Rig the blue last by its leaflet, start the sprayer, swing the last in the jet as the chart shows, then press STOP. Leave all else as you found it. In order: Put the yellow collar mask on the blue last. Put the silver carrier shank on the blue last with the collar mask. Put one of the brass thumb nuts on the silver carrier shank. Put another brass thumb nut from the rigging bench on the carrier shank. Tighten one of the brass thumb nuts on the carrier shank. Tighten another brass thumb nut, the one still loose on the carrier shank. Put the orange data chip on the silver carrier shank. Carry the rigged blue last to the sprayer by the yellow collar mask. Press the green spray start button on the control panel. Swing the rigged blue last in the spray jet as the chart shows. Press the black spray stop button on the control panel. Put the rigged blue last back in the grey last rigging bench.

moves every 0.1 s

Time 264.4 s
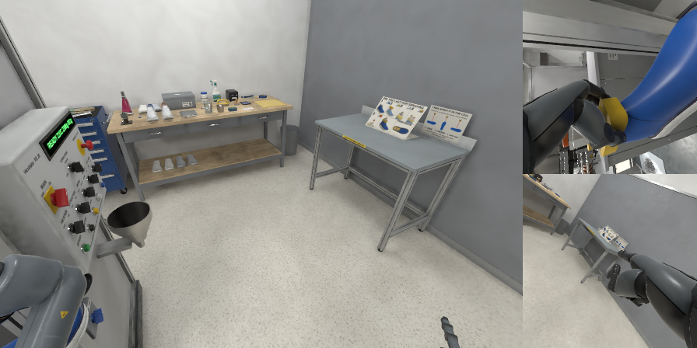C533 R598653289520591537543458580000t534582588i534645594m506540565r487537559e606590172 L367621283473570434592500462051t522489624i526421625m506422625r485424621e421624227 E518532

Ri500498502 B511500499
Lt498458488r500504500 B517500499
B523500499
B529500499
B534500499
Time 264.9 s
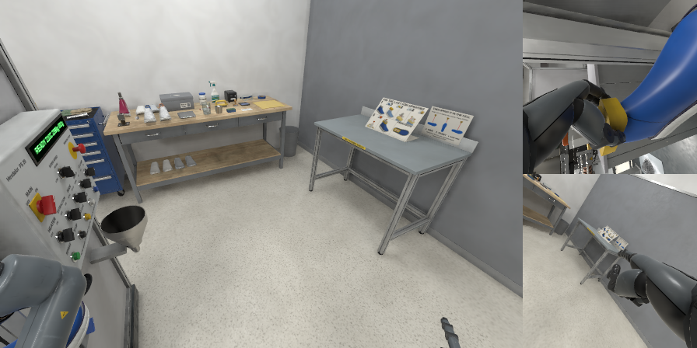C532 R598653290520591537543458580000t534582588i533643596m506540565r487537559e606590173 L367621283473571435592500462051t521489624i526421625m506422625r485423621e421624228 E518532

B539500498
B544500498
B549500498
B553500498
B557500498
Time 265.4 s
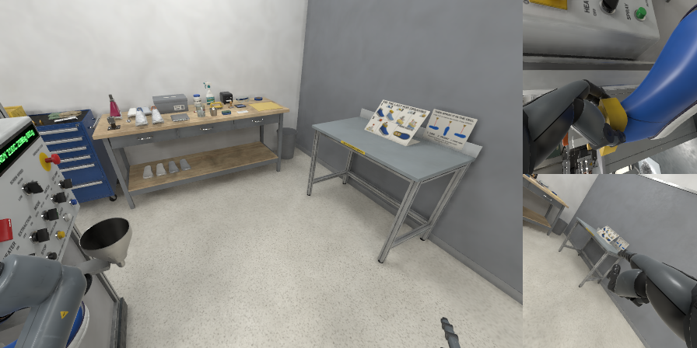C532 R598653290520591537543458580000t534582588i533643596m506540565r487537559e606590173 L367621283473571435592500462051t521489624i526421625m506422625r485423621e421624228 E518532

B560500498
B564500498
B567500498
B569500498
B571500498
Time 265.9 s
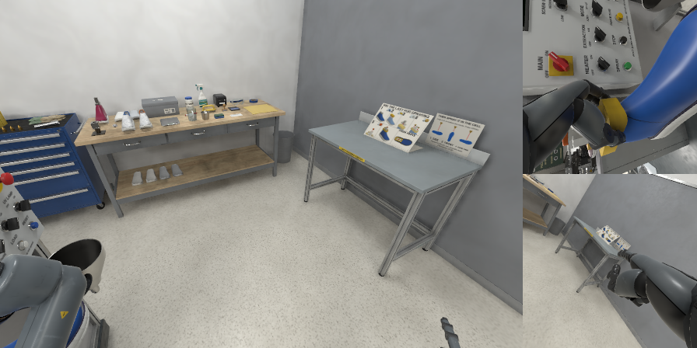C533 R598653290520591537543458580000t534582588i533643596m506540565r487537559e606590172 L367621283473570435592500462051t521489624i526421625m506422625r485423621e421624228 E518532

B573500497
B574500497
B574500497
B575500498
Lt501458488 B575500498
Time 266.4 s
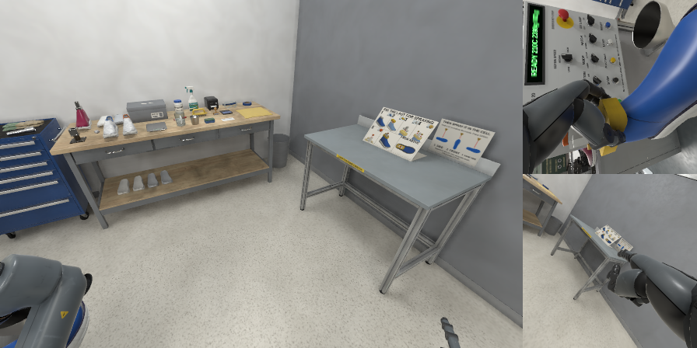C533 R598653289520591537543458580000t534582588i533643596m506540565r487537559e606590172 L367621283473570434592500462051t521489624i526421625m506422625r485423621e421624227 E518532

B573500498
B572500498
B570500497
B568499497
B565499498
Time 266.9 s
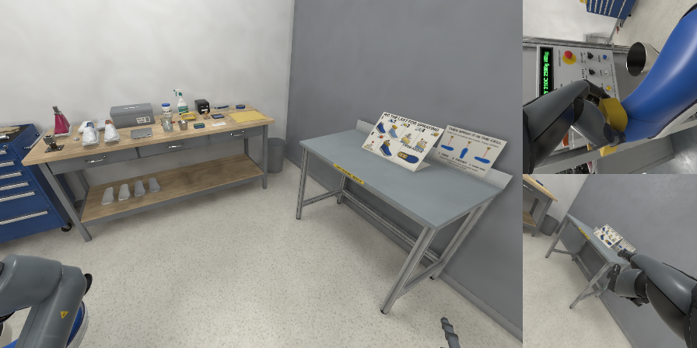C533 R598653289520591537543458580000t534582588i533643596m506540565r487537559e606590172 L367621283473570434592500462051t521489624i526421625m506422625r485423621e421624227 E518532

B563500500
B560500501
B555500499
B551500498
B546500499
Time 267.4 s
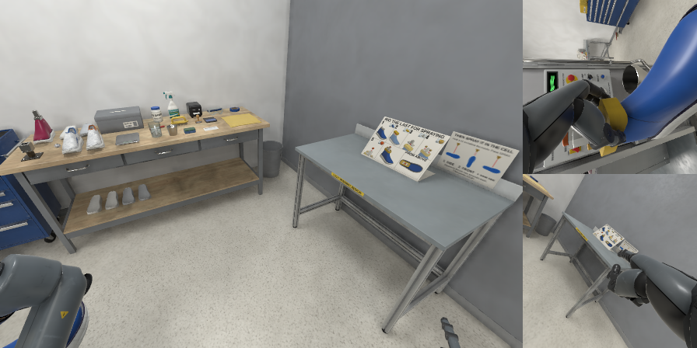C533 R598654289520591537543458580000t534582588i533643596m506540565r487537559e606590171 L367621283473570434592500462051t521489624i526421625m506422625r485423621e420624227 E518532

B542500499
B537500499
B531500499
B525500499
B520500499
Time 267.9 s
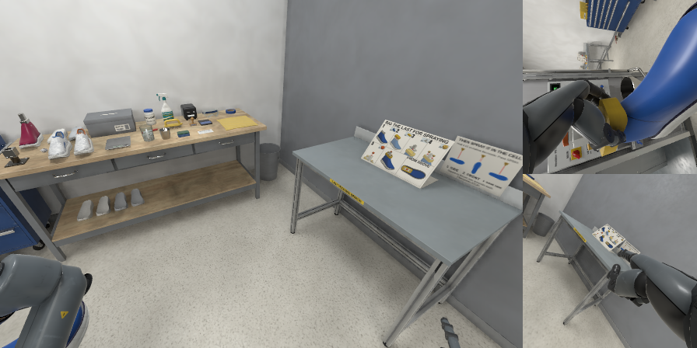C533 R598654289520591537543458580000t534582588i533643596m506540565r487537559e606590171 L367621283473570434592500462051t521489624i526421625m506422625r485423621e420624226 E518532

B514500499
B508500500
B504500500
B504500501
B508500500
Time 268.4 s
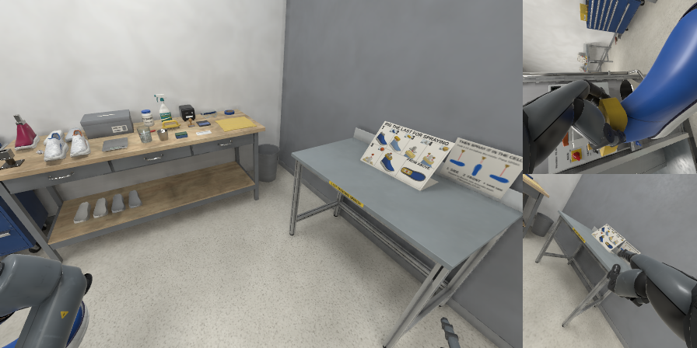C533 R598653290520591537543458580000t534582588i533643596m506540565r487537559e606590172 L367621283473570435592500462051t521489624i526421625m506422625r485423621e421624228 E518532

B514500500
B521500500
B526500499
B531500499
B536500499
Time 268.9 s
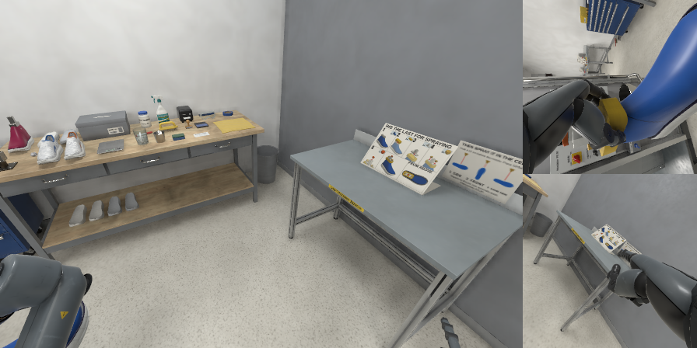C533 R598653289520591537543458580000t534582588i533643596m506540565r487537559e606590172 L367621283473570435592500461051t521489624i526421625m506422625r485423621e421624227 E518532

B542500499
B546500499
B551500499
B555500499
B558500498
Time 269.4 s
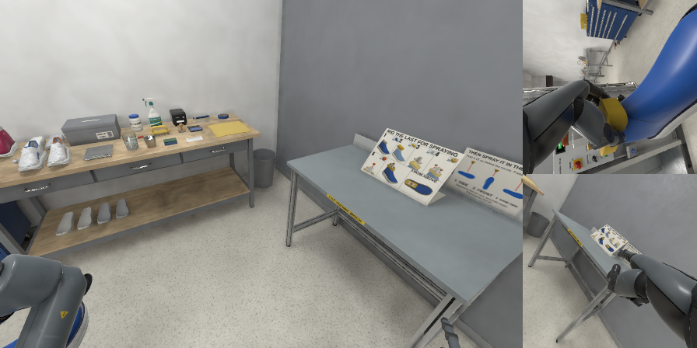C532 R598653290520591537543458580000t534582588i533643596m506540565r487537559e606590173 L367621283473571435592500462051t521489624i526421625m506422625r485423621e421624228 E518532

B561500498
B565500498
B568500498
B570500498
B571500498
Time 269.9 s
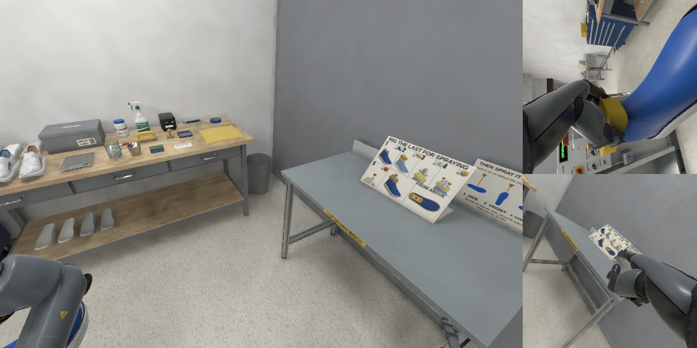C532 R598653290520591537543458580000t534582588i533643596m506540565r487537559e606590172 L367621283473570435592500462051t521489624i526421625m506422625r485423621e421624228 E518532

B573500498
B574500498
B574500498
B575500499
B575500499
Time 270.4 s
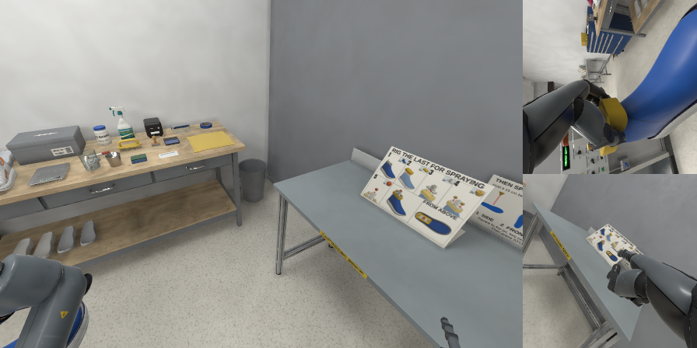C533 R598653290520591537543458580000t534582588i533643596m506540565r487537559e606590172 L367621283473570435592500462051t521489624i526421625m506422625r485423621e421624227 E518532

B574500498
B572499498
B571499498
B569500500
B566500501
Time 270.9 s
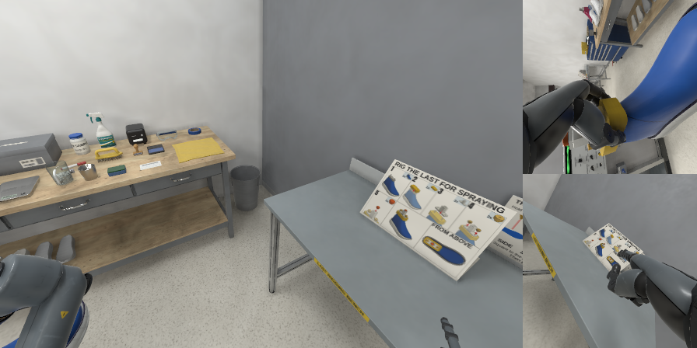C533 R598653289520591537543458580000t534582588i533643596m506540565r487537559e606590172 L367621283473570434592500462051t521489624i526421625m506422625r485423621e420624227 E518532

B563500500
B561500498
B557500499
B553500499
B549500499
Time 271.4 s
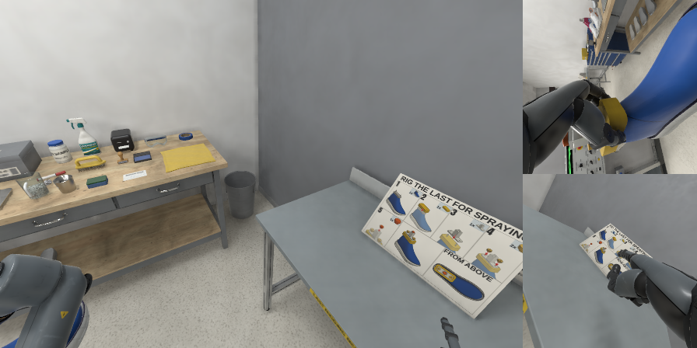C533 R598653289520591537543458580000t534582588i533643596m506540565r487537559e606590172 L367621283473570434592500462051t521489624i526421625m506422625r485423621e420624227 E518532

B544500499
B539500499
B534500499
B529500499
B524500499
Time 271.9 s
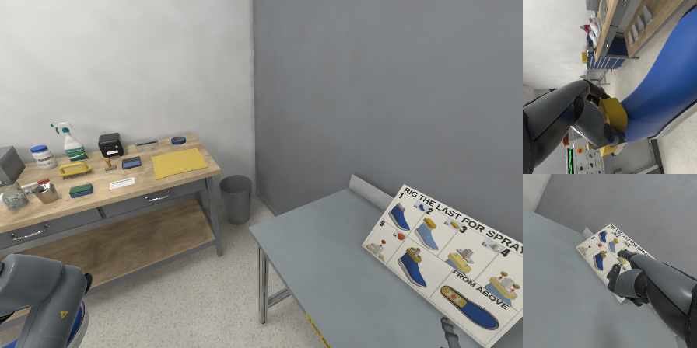C533 R598653289520591537543458580000t534582588i533643596m506540565r487537559e606590172 L367621283473570434592500462051t521489624i526421625m506422625r485423621e420624227 E518532

B519500500
B513500500
B507500500
B502500498
B500500493
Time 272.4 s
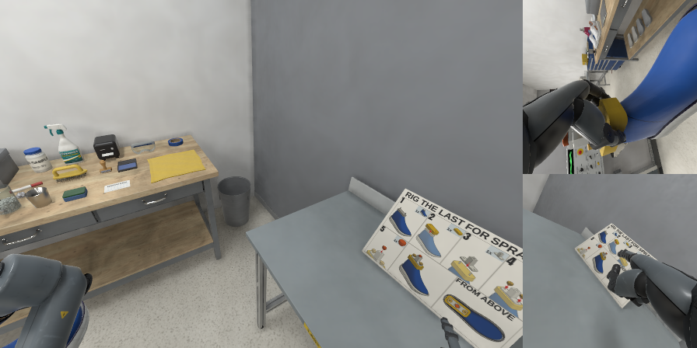C533 R598654289520591537543458580000t534582588i533643596m506540565r487537559e606590172 L367621283473570434592500462051t521489624i526421625m506422625r485423621e420624227 E518532

B499500485
B499500475
L503496502t502458488m500513496r500505499 B500500466
B500500458
R503501499 L503495502e502503503 B500500451
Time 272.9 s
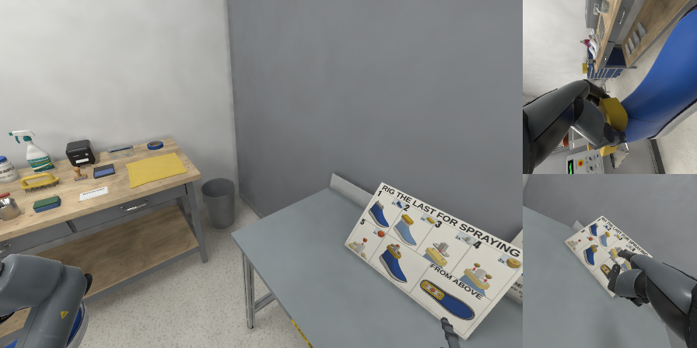C533 R598653289520591537543458580000t534582588i533643596m506540565r487537559e606590172 L367621283473570434592500462051t522489624i526421625m506422625r485424621e421624227 E518532

R502500498 L503495501 B500500444
B500500439
B500500433
R502501499 B500500428
B500500423
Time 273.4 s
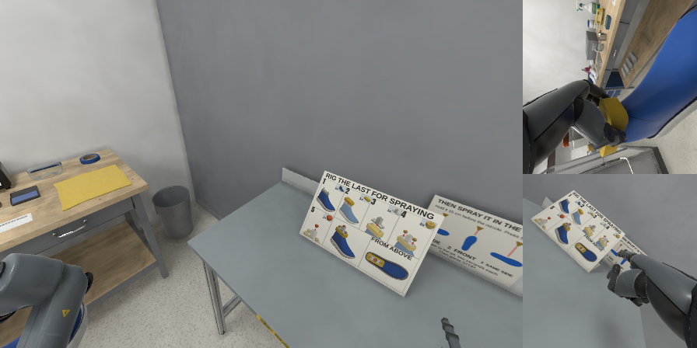C533 R599653289520591537543458580000t534582588i533643596m506540565r487537559e606590172 L367621283473570434592500462051t523489624i526421625m506422625r485424621e421624228 E518532

R502500499 Lt499458488r500504500 B500500420
B500500418
B500500417
L502496500 B500500416
B500500416
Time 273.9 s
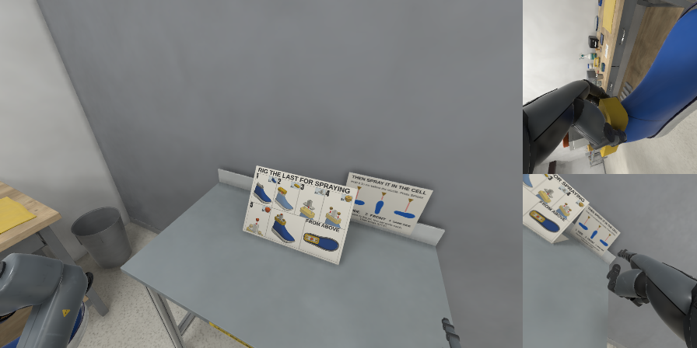C533 R599653289520591537543458580000t534582588i533643596m506540565r487537559e606590172 L367621283473570434592500462051t523489624i526421625m506422625r485424621e421624228 E518532

B500500417
B500500420
B500500423
B500500427
B500500432
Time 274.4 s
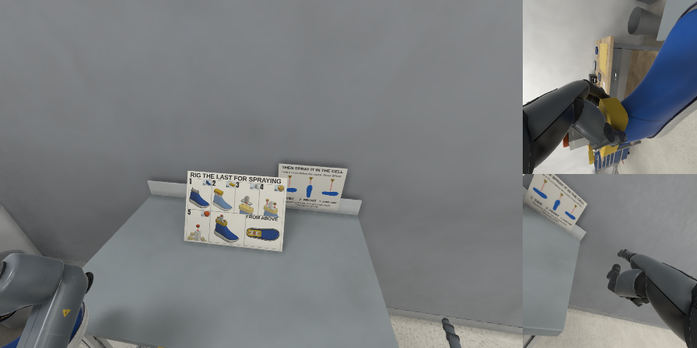C533 R599653289520591537543458580000t534582588i533643596m506540565r487537559e606590172 L367621283473570434592500462051t523489624i526421625m506422625r485424621e421624228 E518532

Lt498458488 B500500438
B500500444
B500500451
B500500459
R501500500 L501496499 B500500467
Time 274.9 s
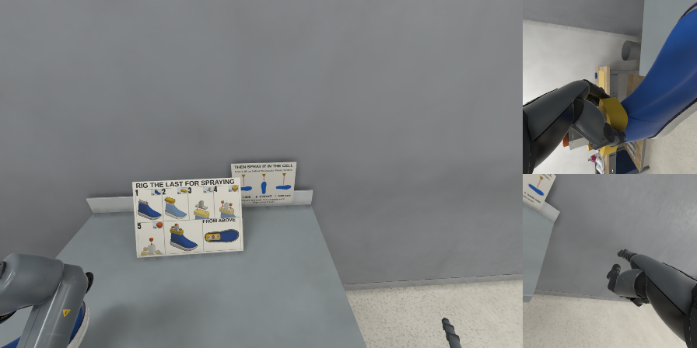C533 R599653289520591537543458580000t534582588i533643596m506540565r487537559e606590172 L367621283473570434592500462051t522489624i526421625m506422625r485424621e421624228 E518532

B500500475
L501496499 B500500484
R500501500 L501496499e497498497 B500500492
Le497498497
R501500499
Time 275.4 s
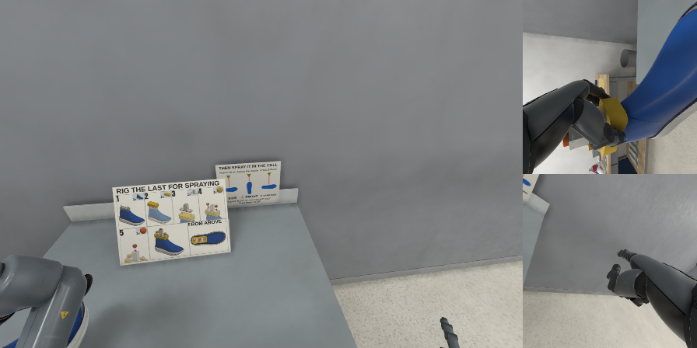C533 R598654290520591537543458580000t534582588i533643596m506540565r487537559e606590172 L367621283473570434592500461051t522489624i526421625m506422625r485424621e421624227 E518532

hold
L502495500
hold
hold
L515496517500506500500e503504511
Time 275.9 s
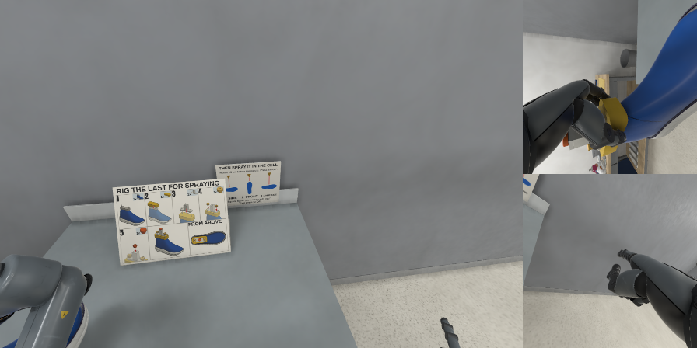C533 R598654289520591537543458580000t534582588i533643596m506540565r487537559e606590172 L367621283473570434592500462051t522489624i526421625m506422625r485424621e421624227 E518532

L527496534499511499500e506509522
L534496543499513498500e507511529
L534496543499513498500e513512530
L534497541499513499500e517511529
L534497538499513499500e514508526
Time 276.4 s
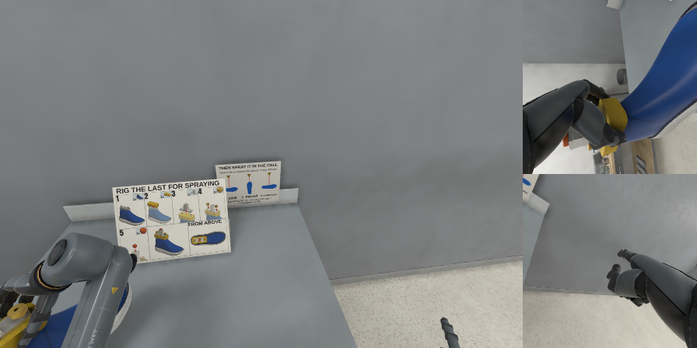C533 R598654289520591537543458580000t534582588i533643596m506540565r487537559e605590172 L382621303460569440581497442051t521489624i526421625m506422625r485423621e426628240 E518532

L537499534500513498500e510504521
L540501531500512498500e508504517
L544503527499511499500
L546504524499510499500
L547505521500509498500
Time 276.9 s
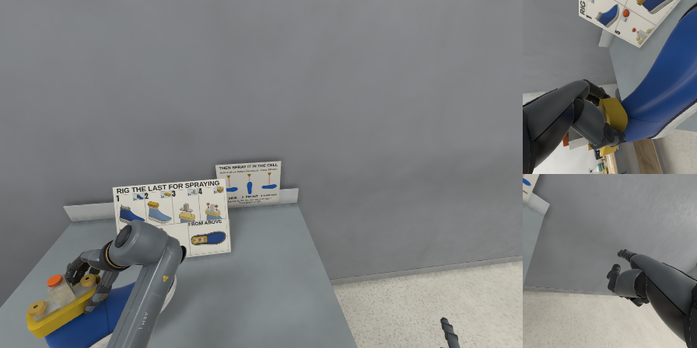C533 R598654289520591537543458580000t534582588i533643596m506540565r487537559e606590172 L403624320449569449566494425051t521489624i526421625m506422625r485423621e432630250 E518532

L547506518500508498500
L548507517500508499500
L548507517500509499500
L548507517499509498500
L547506517499508498500
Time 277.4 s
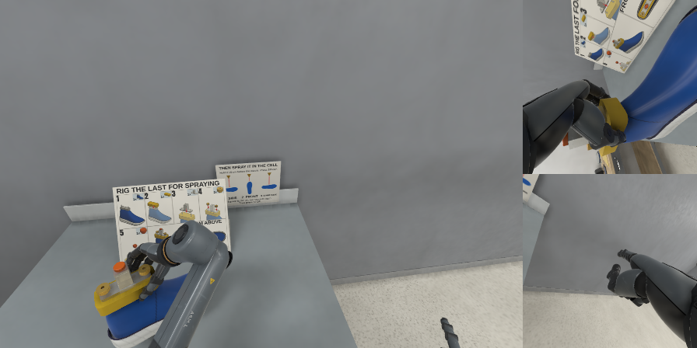C533 R598654289520591537543458580000t534582588i533643596m506540565r487537559e605590172 L428630330442569457553492416051t521489624i526421625m506422625r485423621e442631256 E518532

L547508517500508498500
L544510516500508499500
L531514510500506499500
L517516505500503499500
L506519500
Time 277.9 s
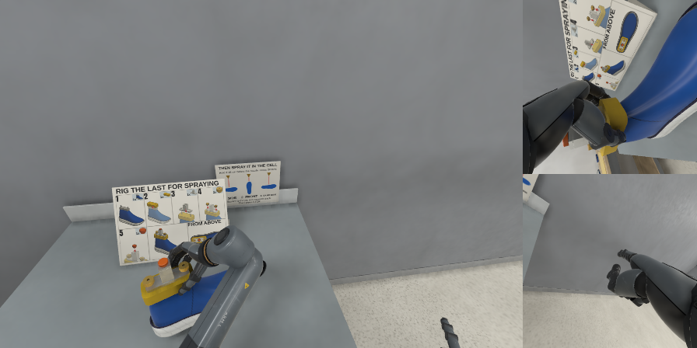C533 R598654289520591537543458580000t534582588i533643596m506540565r487537559e605590172 L446638337438570463543491410051t521489624i526421625m506422625r485423621e449631258 E518532

L501518499
L500510499
hold
L502496499
hold
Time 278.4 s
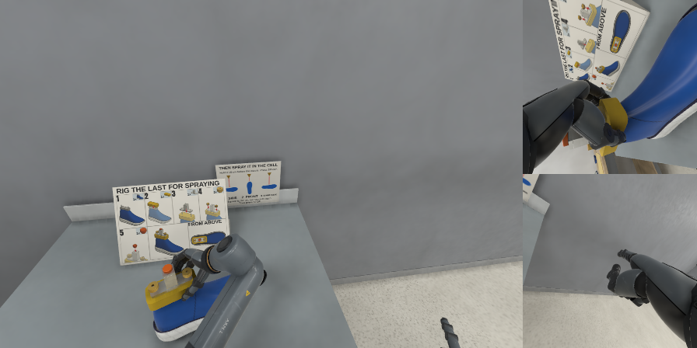C533 R598654289520591537543458580000t534582588i533643596m506540565r487537559e605590172 L446644337438570463543491410051t521489624i526421625m506422625r485423621e449631256 E518532

hold
hold
L500497500
L499498500
L499498500
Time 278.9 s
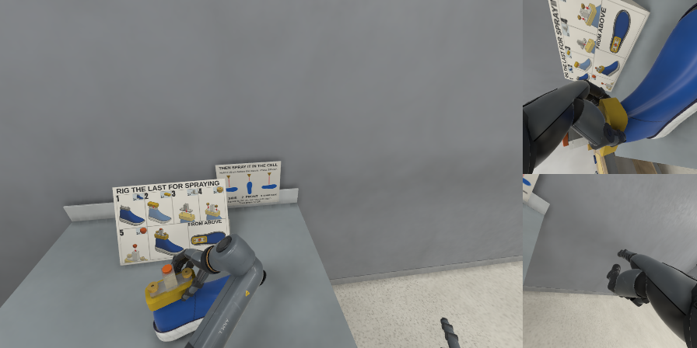C533 R598654289520591537543458580000t534582588i533643596m506540565r487537559e605590172 L446645337439570463543491410051t521489624i526421625m506422625r485423621e449631256 E518532

hold
hold
hold
L501497499
L502499499
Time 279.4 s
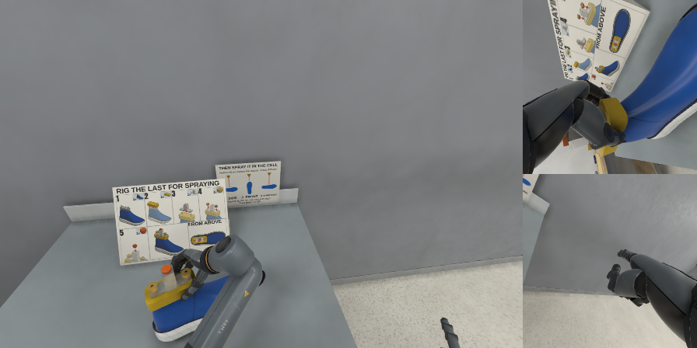C533 R598654289520591537543458580000t534582588i533643596m506540565r487537559e605590172 L446645337439570463543491410051t521489624i526421625m506422625r485423621e449631256 E518532

L502500499
L502501499
L502501499500500499500
L502502499
L501502499
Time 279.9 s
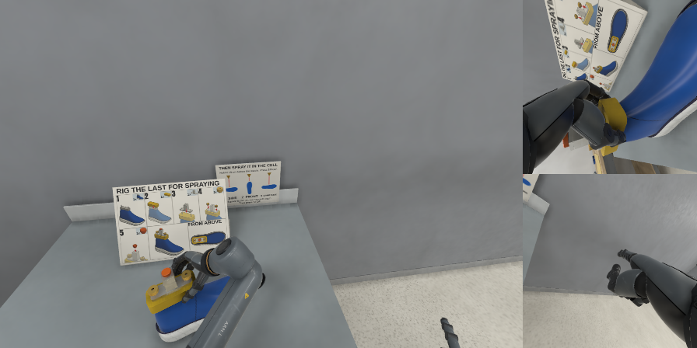C533 R598654289520591537543458580000t534582588i533643596m506540565r487537559e605590172 L446647337439570463543491410051t521489624i526421625m506422625r485423621e449632256 E518532

L501503499
L501496500
hold
hold
hold
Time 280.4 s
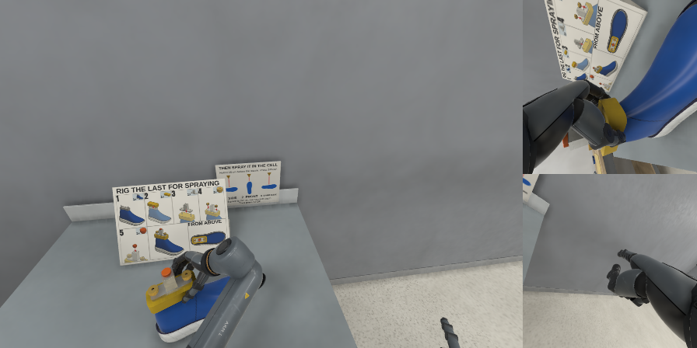C533 R598654289520591537543458580000t534582588i533643596m506540565r487537559e605590172 L446647337439570463543490410051t521489624i526421625m506422625r485423621e449632255 E518532

L501497499
hold
hold
L500500500
L501502500
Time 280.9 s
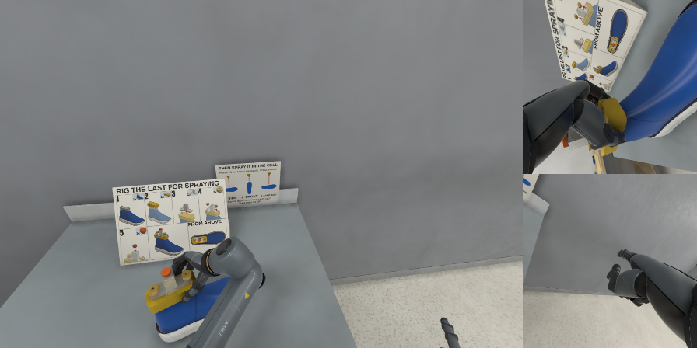C533 R598654289520591537543458580000t534582588i533643596m506540565r487537559e605590172 L446647337439570463543491410051t520489624i526421625m506422625r485423621e449632256 E518532

hold
hold
hold
L500500501t500462492i499521496m500511498r500505499
L499503500499501500500t500482498i500510499m500505499r500502500
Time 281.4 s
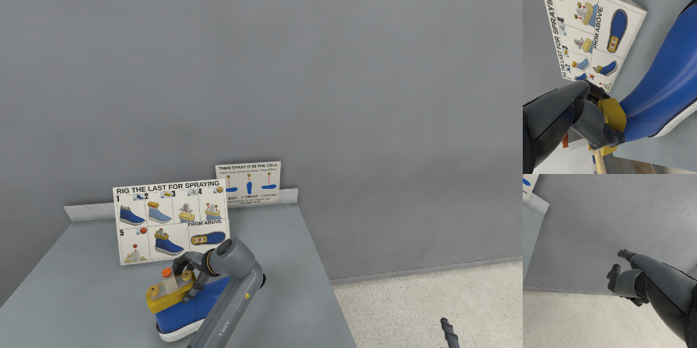C532 R598654290520591537543458580000t534582588i533643596m506540565r487537559e605590172 L446648337439570463543491410051t520489624i526421625m506422625r485423621e449632256 E518532

L499502500t500501500i500499500m500499500r500499500
L499501500
Lt500501500i500498500m500498500r500498500
L498499501t500500499i500497500m500497500r500497500
L499498500t500502500i500496500m500496500r500495500
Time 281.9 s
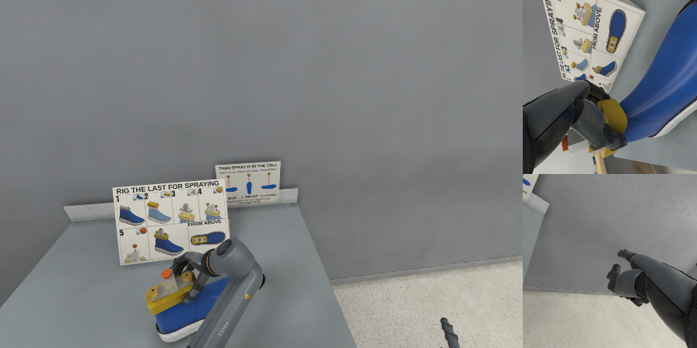C533 R598654290520591537543458580000t534582588i533643596m506540565r487537559e605590172 L446648337439570463543490410059t521494623i527419625m506419625r485421621e449632256 E518532

L501495501t498505500i501491500m500491500r499490500
L507483505t496510500i501487500m500487500r499486500
L514468509t495512499i501485500m500485500r499485500
L517459508503502499500t497507500i501491500m500490500
L515456504506504498500t499501500i500497500
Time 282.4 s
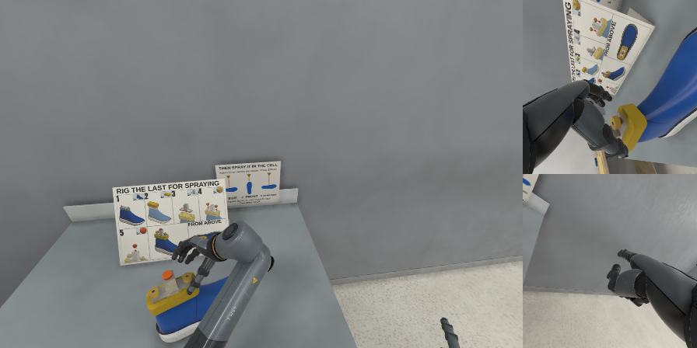C533 R598654289520591537543458580000t534582588i533643596m506540565r487537559e605590172 L451633340439572467541493409088t516507623i528402625m506403625r483403621e452631262 E518532

L510458497509507498500m500499500
L505463492512509497500
L502467490513510497500
L502469490513510497500e488502491
L503469491513510497500e487501492
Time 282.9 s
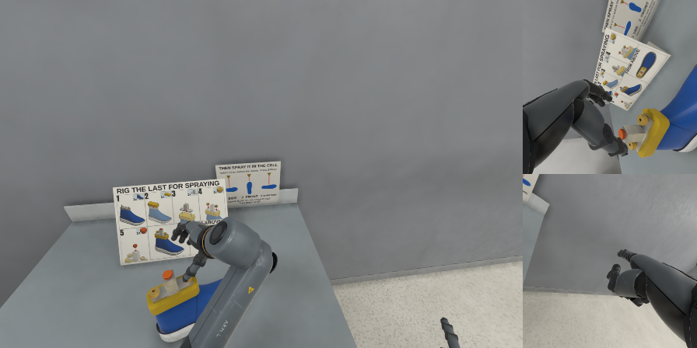C532 R598654290520591537543458580000t534582588i533643596m506540565r487537559e605590173 L454614337440580495524512404085t517504623i528403625m506402625r483403621e449631260 E518532

L503469492512509497500
L502470491512509497500
L502472491512509497500
L501482494508506498500
hold
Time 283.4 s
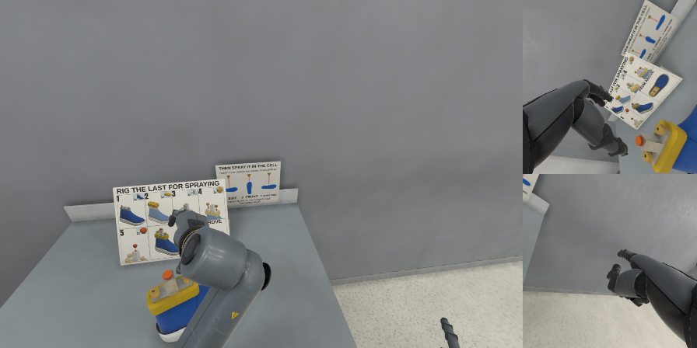C532 R598654290520591537543458580000t534582588i533643596m506540565r487537559e605590173 L455602334445582518512529405085t517504623i528403625m506402625r483403621e444632257 E518532

hold
hold
hold
hold
L499501500
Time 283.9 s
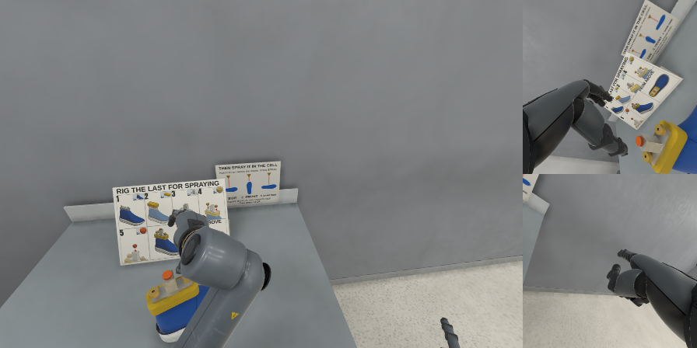C532 R598654290520591537543458580000t534582588i533643596m506540565r487537559e605590172 L455602334445581518512529405085t517504623i528403625m506402625r483403621e444632256 E518532

L499501501
hold
hold
hold
hold
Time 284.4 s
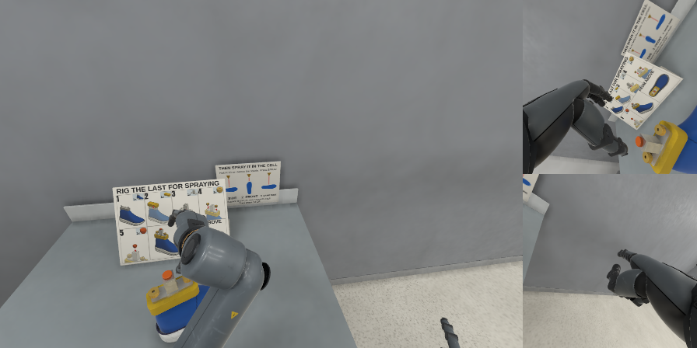C533 R598654289520591537543458580000t534582588i533643596m506540565r487537559e605590172 L455602334445581518512529405085t517504623i528403625m506402625r483403621e444632256 E518532

hold
hold
hold
hold
hold
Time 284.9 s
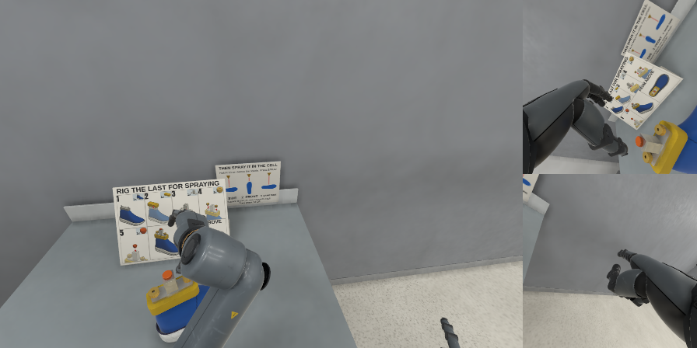C533 R598654290520591537543458580000t534582588i533643596m506540565r487537559e605590172 L455602334445581518512529405085t517504623i528403625m506402625r483403621e444632256 E518532

done
